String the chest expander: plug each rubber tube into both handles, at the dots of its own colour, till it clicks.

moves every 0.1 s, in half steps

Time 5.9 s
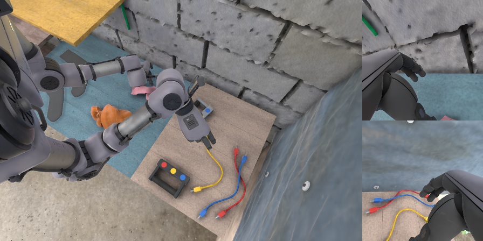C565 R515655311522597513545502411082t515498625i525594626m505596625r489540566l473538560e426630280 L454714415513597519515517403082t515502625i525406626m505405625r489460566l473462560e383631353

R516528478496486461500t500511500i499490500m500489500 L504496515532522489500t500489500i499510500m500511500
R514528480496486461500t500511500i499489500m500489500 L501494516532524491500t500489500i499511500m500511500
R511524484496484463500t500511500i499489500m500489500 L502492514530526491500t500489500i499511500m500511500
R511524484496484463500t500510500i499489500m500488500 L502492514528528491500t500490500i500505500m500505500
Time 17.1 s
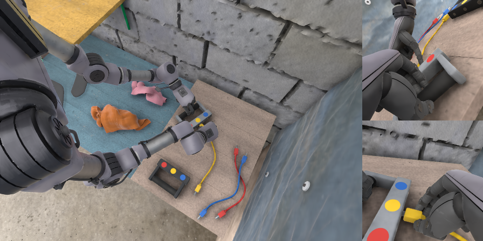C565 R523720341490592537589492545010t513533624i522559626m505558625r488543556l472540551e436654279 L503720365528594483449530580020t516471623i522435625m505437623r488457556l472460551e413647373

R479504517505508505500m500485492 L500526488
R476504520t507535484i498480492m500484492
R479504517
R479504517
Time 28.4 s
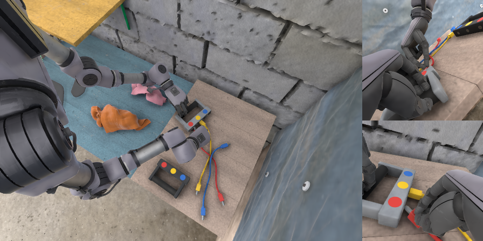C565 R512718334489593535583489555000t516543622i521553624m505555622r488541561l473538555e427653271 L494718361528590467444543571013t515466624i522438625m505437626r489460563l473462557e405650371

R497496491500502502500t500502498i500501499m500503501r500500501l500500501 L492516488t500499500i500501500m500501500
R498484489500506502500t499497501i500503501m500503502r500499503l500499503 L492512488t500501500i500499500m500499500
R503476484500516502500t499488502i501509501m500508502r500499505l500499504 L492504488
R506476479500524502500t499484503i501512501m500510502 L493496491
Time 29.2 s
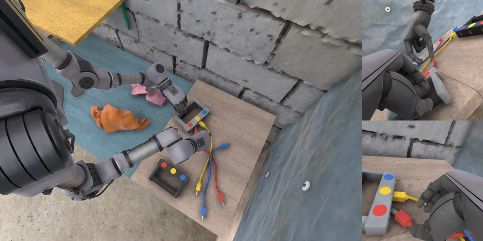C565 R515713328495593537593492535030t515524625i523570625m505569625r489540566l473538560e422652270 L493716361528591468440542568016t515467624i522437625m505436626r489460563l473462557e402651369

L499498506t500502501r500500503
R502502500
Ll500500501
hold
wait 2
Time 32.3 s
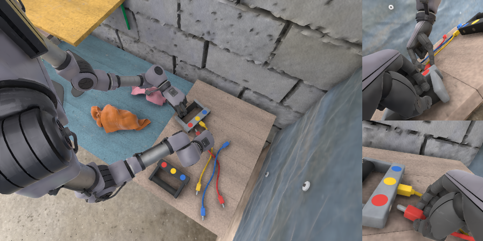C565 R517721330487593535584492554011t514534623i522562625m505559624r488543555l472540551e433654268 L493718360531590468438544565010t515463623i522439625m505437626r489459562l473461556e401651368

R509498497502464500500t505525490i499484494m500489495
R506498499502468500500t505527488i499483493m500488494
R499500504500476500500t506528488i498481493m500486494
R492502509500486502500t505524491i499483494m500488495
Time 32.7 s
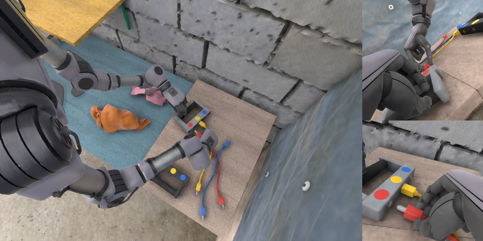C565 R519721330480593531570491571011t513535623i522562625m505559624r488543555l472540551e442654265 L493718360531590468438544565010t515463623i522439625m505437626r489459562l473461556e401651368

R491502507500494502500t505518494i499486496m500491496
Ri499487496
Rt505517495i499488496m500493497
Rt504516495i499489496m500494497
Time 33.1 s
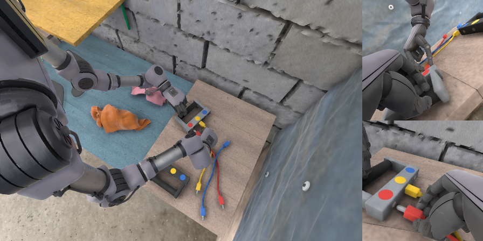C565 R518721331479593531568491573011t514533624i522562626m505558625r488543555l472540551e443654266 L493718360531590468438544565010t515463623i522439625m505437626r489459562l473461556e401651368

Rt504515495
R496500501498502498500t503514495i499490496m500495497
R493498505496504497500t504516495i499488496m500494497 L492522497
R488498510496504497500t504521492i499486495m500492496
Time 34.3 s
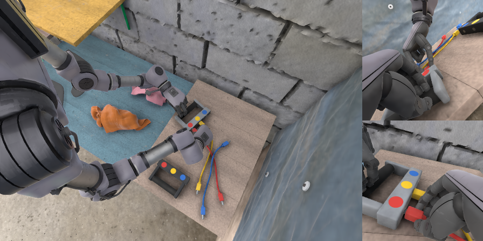C565 R514720335482593534575491565011t512534623i522561625m505559625r488543555l472540551e435654270 L494718360530590468438544565011t515465623i522440625m505438625r489459562l473461556e401651368

R471506517t507531486i499483493
R475506514
R480506513 L497522491
R491504507500490502500 L495522495
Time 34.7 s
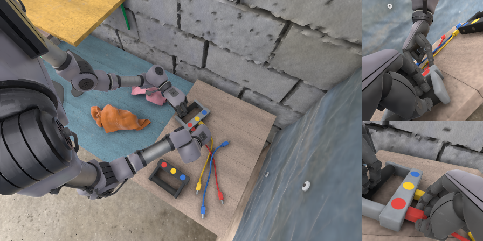C565 R513720336483593534577491563010t511535623i522561625m505559625r488543555l472540551e433654272 L494718360530590469438543566011t515466623i521441624m505439625r489459562l473461556e401651367

R502502500496482499500 L490522498
R505500497496482497500 L490522498
R507500497498488498500
L492522497
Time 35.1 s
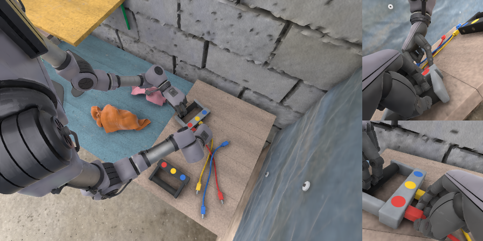C565 R513720336481593530570491570011t513534624i522562625m505559625r488543555l472540551e437654271 L493718360530590469438544565011t515463623i522439625m505436626r489459562l473461556e401651368

Rt505531486
R503500496
hold
Rt503524490i499487495m500489495 L492520497i500503499m500506498
R501500496t501508498i500495499m500496499 L492516497t500499500i500501500m500502500
R500498498t500499500i500501500m500501500 L493510495t500501500i500499500m500500499
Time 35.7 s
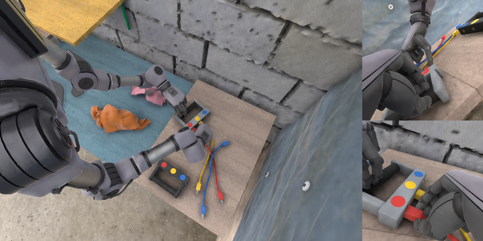C565 R513720336481593530569491571011t513534624i522562626m505559625r488543555l472540551e437654270 L493718361531590468438544565011t515462623i522438625m505435626r489459562l473461556e401651368

R503488494 L493500495m500499500
R508474491498502500500t500499500m500501500 L497492495502500502500
R513460486498510500500i500501500m500502500 L504488503506498501500t500501500
R519454485500520500500t500498500m500503500r500500501l500500501 L516488513510498500500t500501500m500501500
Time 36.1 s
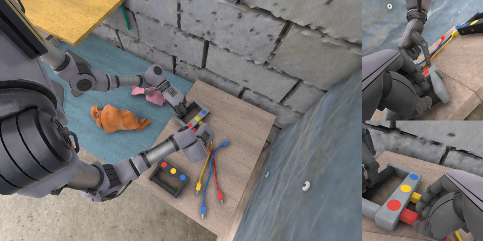C565 R515716334482594530571492570014t513532624i522563626m505560625r488543555l472540551e436654269 L493717360530591470438542566013t515463623i522437625m505434626r489459562l473461556e400652367

R519466481502530500500t501495500i500505500m500506500r500499505l500499504 L529492523518498499500t500503501m500502500r500500502l500501502
R521482481502536500500t501492500i501508500m500509500l501498506 L542494529526500500500t500504501m500502499r500501503
R519494483500538500500t501491500i501508499m500509500r500499505l501498506 L547496534531498499500t500504501l500501502
R521496485500540500500t501494500i500504500r500499505l500499504 L547496534531498499500t500503501
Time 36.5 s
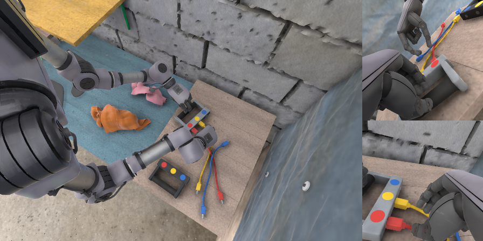C565 R519711331489593534585492551029t514525624i523570625m505569625r488542560l473538556e432654269 L500716366530594486437531571015t515467624i522437625m505437625r489460565l473462558e404651368

R519496485500540500500r500499505l500500503 L543498534531498499500r500500501l500500501
R519498485500540500500r500499504l500500502 L538498529526498500500
R519498485500540498500 L525500520518498499500
R519498485500540498500 L514500511
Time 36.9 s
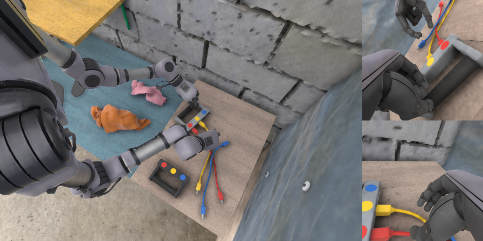C565 R523710328498593536596492528034t515522624i523572626m505572625r489540565l473538559e427653272 L508715372531595502436519575017t515469624i522437625m505437625r489460566l473462559e409649369

R519500485500538500500 Lm500501500
R519502485500540500500 L502500500502500500500
R521500485500540500500 L500500500
R519504485500540500500 L500500500500500500500
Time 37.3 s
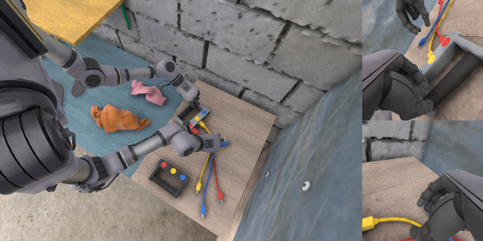C565 R528710324509593535600491497034t515522624i523572626m505572625r489540566l473538559e426653276 L509715373531595505436517575017t515469624i522437625m505437625r489460566l473462559e409649369

R521504485500540500500
R521506485500540500500 L500500500
R521506485500540500500
R519508485500540498500
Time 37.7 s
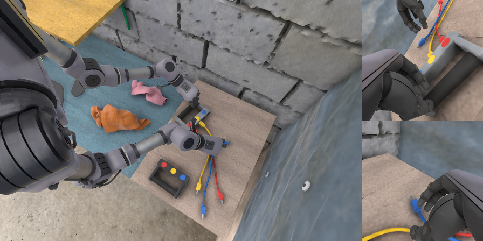C565 R533711321518593531595492470034t515522624i523572626m505572625r489540566l473538559e428653279 L509715373531595505436517575017t515469624i522437625m505438625r489460566l473462559e409649369

R519508485500540498500
R521508485500540500500
R522508488500540500500
R520506487500538500500
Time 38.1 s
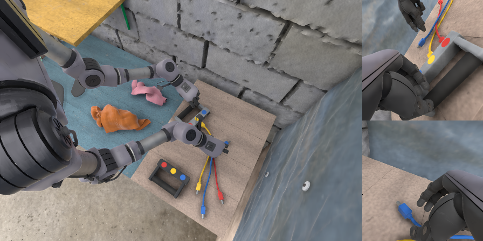C565 R536712318525593526585491448034t515522624i523572626m505572625r489540566l473538559e433653283 L508715373531595505436517575017t515469624i522437625m505438625r489460566l473462559e409649369

R514506490500530500500
R510504491500522500500
R505504497
hold
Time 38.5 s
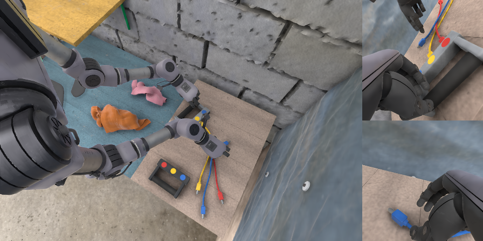C565 R539713316530593521573491432034t515522624i523572626m505572625r489540566l473538559e437653285 L509715373531595505436517575017t515469624i522437625m505438625r489460566l473462559e409649369

hold
hold
R504508503 L500500500496496501500t500496500i500503500m500503500
R507516507500498500500 L500502502489490502500t500495500i500505500m500505500
R512528512500496500500 L499504506481484503500
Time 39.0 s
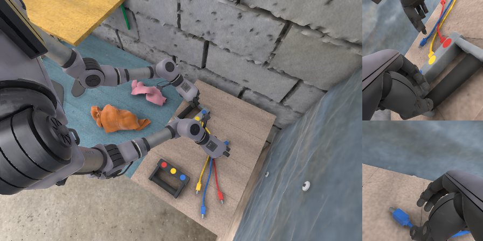C565 R540715316530593520573491432034t515522624i523572626m505572625r489540566l473538559e438653286 L508715373530595502434519572012t515466625i522439625m505440625r489460566l473462559e409649369

R515536517500494500500t500501500i500497499m500499500 L499504508475478502500t500496499i500502500m500502500
R517538517t500504500i499494499m500495500 L499504508471474503500t501490497i500504499m500504498r500500498l500500498
R516532515500496500500t500508500i499491500m500492500 L499506506471472505500t499500500i500501500m500501500r500500501l500500501
R509518508t500510500i499490500m500490500 L499506506471472503500t500502501r500500501l500500501
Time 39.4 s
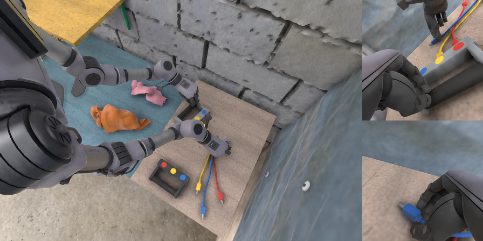C565 R543722320529593521575491435026t515526624i522566625m505567625r489540566l473538559e444652288 L508716374528595489422529555000t515459623i521443625m505444624r489460565l473462558e409649371

R502506502t500510500i499494500 L499506506473474504500
Rt500500501i500499500m500495500 L495510505475476504500m500498501
Rt501500500i500498500m500501500 L495514505479480505500
Rt501512496i499491497m500496498r500500499l500500499 L495522503488488502500
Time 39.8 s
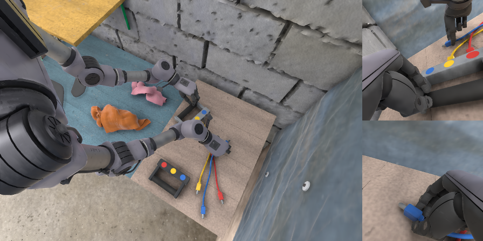C565 R544722320530593521575491435016t515530625i522563626m505560625r489540566l473538559e445652288 L508716375529593478414536537006t515463625i521443625m505443624r489460566l473462560e408649371

Rt502524491i499485495m500491496r500500497l500500497 L495528503m500499502
R498504502t503532486i498481493m500487494 L493530503
Rt504529487m500489494r500500497 Lm500499504
Rt505529487i498480492m500487493r500500497l500500498
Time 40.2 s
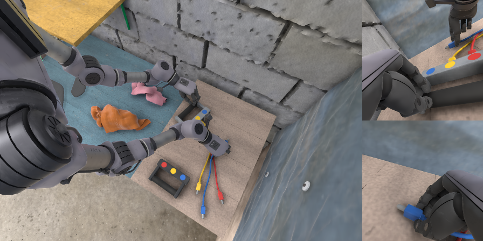C565 R544722320529593521575491435011t513534623i522562626m505558624r489540563l473538556e445652288 L509717375531592475414538533006t515464625i521443625m505443623r489460566l473462560e408649372

Rl500500498 Lm500499505
Rt506527489m500487494r500500497l500500498 L492530501501498506500
Rt506526489i498481493r500501497l500501498 Lm500498505
Rt506524490i499482493m500488494l500501498 L492530501m500498505
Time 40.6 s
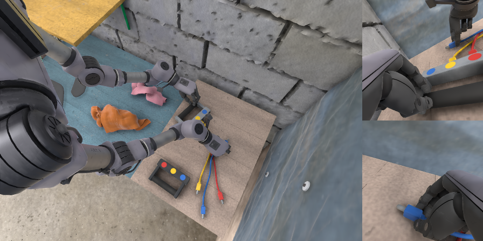C565 R544722320530593521575491435011t513534623i522561626m505558624r488541558l473538554e445652288 L509716375531592475414538533007t515464625i521443625m505443623r489460566l473462560e408649371

R496502499t505522491i499484494m500490495r500501498l500501498 Lt500499499m500497506
R496490499t505521492r500501498l500501498
R498478500t505520493i499485495m500491496 Lm500496506
R497466504502494500500t505517494i499487495m500492496r500501499 Lm500495506
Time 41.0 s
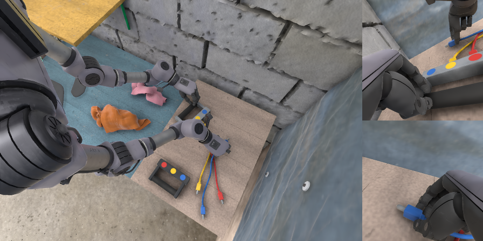C565 R544720320529593521575491435011t514533623i522561626m505558624r488542556l472539552e444652288 L509716375531592475414538533006t515465624i521443625m505444624r489460566l473462560e408649371

R496466510500486500500t504513496i499489496m500494497r500501499l500501499 Lm500495507
R495476515500474500500 Lm500494507
R496490522500466500500t502516496i499488497m500496499 Lt501498500
R496498522500460500500t502518494m500495498 Lt500499500m500493506
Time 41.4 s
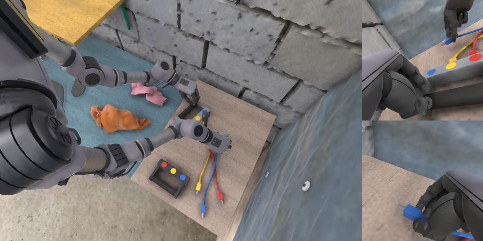C565 R543716324524593527587492451011t514533624i522562626m505556624r488543555l472540551e440653286 L509716375532592475414539533005t515464624i521443625m505445624r489460566l473462560e408649371

R496498524500460500500i499487496 Lm500492506
R494498523500460500500m500494498 Lm500491506
R494500523502460500500t503516495m500495498 Lm500491507
R494500523502460500500t503515495i499488496 Lm500491507
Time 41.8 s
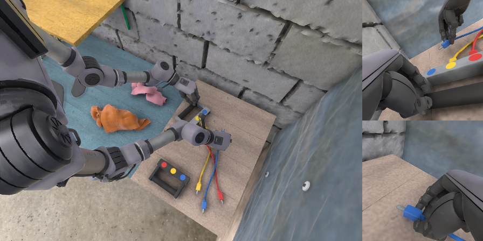C565 R542716329516593533597492477011t513533624i522561626m505556624r488543555l472540551e440653283 L509716375531592475414538533005t515464624i521443625m505444625r489460566l473462560e408649371

R496498524500460500500t503514496i499489497 Lm500491507
R496498526500458500500m500496499 Lm500490507
R498500524500460500500t503513497
R498500524500458500500t503514496 Lm500489507
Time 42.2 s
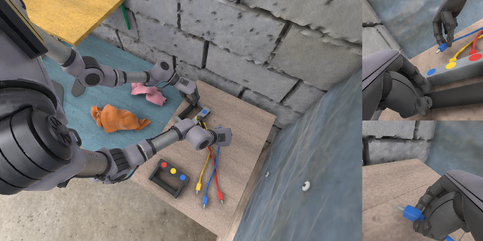C565 R541716334506593536599492506011t514532624i522561626m505556624r488543555l472540551e442653282 L509716375532592475414538533005t515464624i521443625m505444625r489460566l473462560e408649371

R496500526500458500500t503515496m500496498
R496498526500460500500i499489496
R496498526500460500500 Lm500488507
R496498526502460500500t502513497i499490497m500497499
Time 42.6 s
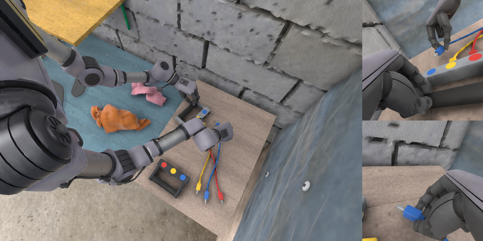C565 R540715339496593536594491534011t514532625i522561626m505555624r488543555l472540551e447653281 L509716375531592475414538533006t515464624i521443625m505444625r489460566l473462560e408649371

R496498526502458500500t502512497 Lm500488507
R496500524500458500500
R496500526500458500500t502511497 Lm500488507
R496502526500460502500t502509498i499491498m500498500r500500501
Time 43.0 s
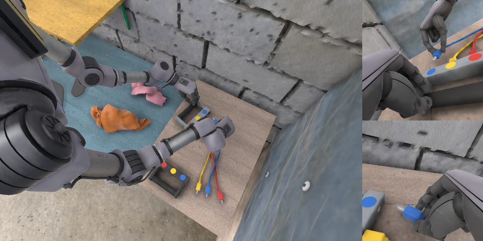C565 R539715344486593534580491559011t513532625i522561626m505556624r488543555l472540551e455652280 L509716375532592475414538533006t515464624i521443625m505443625r489460566l473462560e408649371

R496504526500462502500t502508498i499492498m500499500l500500501
R492514523500470500500r500499502l500499502 Lm500488507
R488526520500480500500t502507499r500499503l500499503 Lm500488507
R487530514t502506499i499493498r500499504l500499503
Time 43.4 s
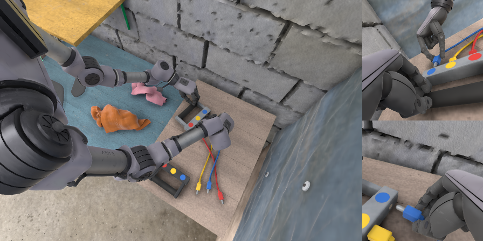C565 R537719349479593530568491573012t514531625i522561627m505555625r488542558l472539553e462650283 L509716375532592475414538532006t515463624i521443625m505442625r489460566l473462560e408649371

R492522509500496500500m500500499r500499504l500499503
R495512503t502506498i499494498m500501500r500499503
Rr500499503l500499502
Rt501505499l500499502
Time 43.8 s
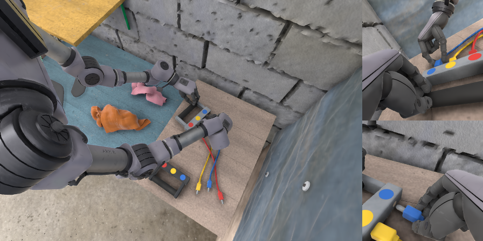C565 R536721349479593530567491574013t514530625i522560626m505556625r489541562l473538556e463650285 L509716375532592475414538532006t515463624i521443625m505442625r489460566l473462560e408649371

Rt501506499
Rt501509498i499493498m500498500
Rt502509498r500500499l500501499
Rr500500498
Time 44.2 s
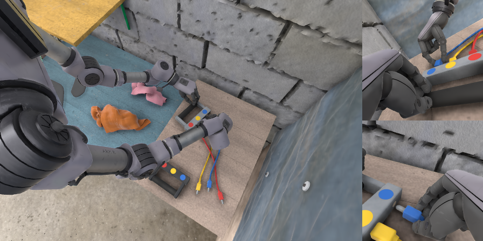C565 R536721349479593530567491574013t513530625i522560626m505556625r489541563l473538557e463650285 L509716375532592475414538532006t515463624i521443625m505442625r489460566l473462560e408649371

R500498500500498500500t502508498i499494498m500499499 L494530499m500489507
R501496504500492500500t502507499 L494526499
R500496510500490500500t502513496i499491497m500497498
R494498513t503521493i499487496m500493497l500500499 L494526497
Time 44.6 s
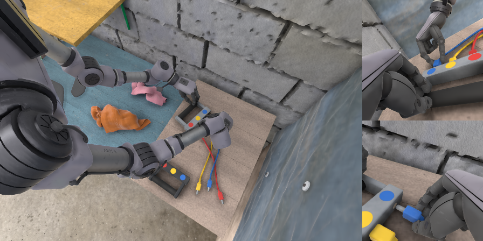C565 R537720351478593529564491577012t513531625i522560626m505556625r489541561l473539556e465649285 L509716375531592475413538532006t515463624i521443625m505442626r489460566l473462560e407649371

R486500512500500502500t504529489i499484494m500489495r500501498l500500498 Lm500490506
R482502511502504502500r500501497 L495526495
R484502509504508503500t505527490i499483494m500488494l500501498 L497526493
R480504511503510505500t506529489i498481493m500486493r500501497l500501498 L497526493
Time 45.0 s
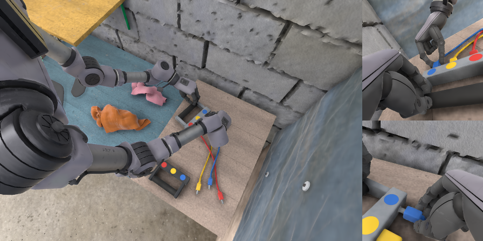C565 R534720352478592531567491574011t512532624i522560626m505557625r488542558l473539554e462650286 L509716375531592476413538532005t515463624i521443625m505444625r489460566l473462560e408649371

R476506512503510505500t507532486i498480492m500484491l500501498 L497526493
R476506510505510505500t508535484i498478491m500483490r500501498l500501498 L497526491
R474506512505508505500 Lm500486507
R473506516503506505500m500482490
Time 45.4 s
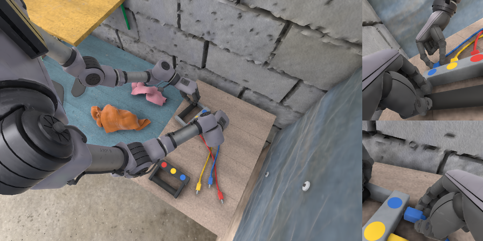C565 R533720354479592534572490569010t511533624i522560627m505557626r488543556l472540551e458651286 L510716375531592476413537532006t514465624i521443625m505446624r489460566l473462560e408649371

R473506518t508535484m500483491l500500499 Lm500483507
R477506514 L493528491
R486502510500492502500 L491528492t502497500m500482507
R499500504496482499500 L489526496m500481508
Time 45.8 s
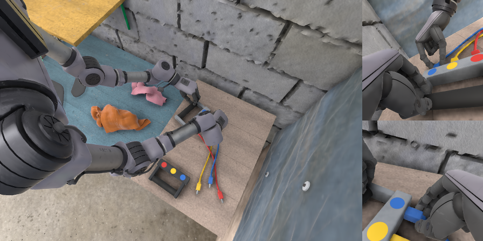C565 R532720354479592533570491571010t510533624i522560627m505557626r488543556l472540551e457651287 L510716375530592476413537532006t514465624i521443625m505445624r489460566l473462560e408649371

R506500501496480497500 L488526498t503496500m500481508
R507498497496486497500 L490526496
R505498495498492498500 L492526497t500501500m500484507
R505500497
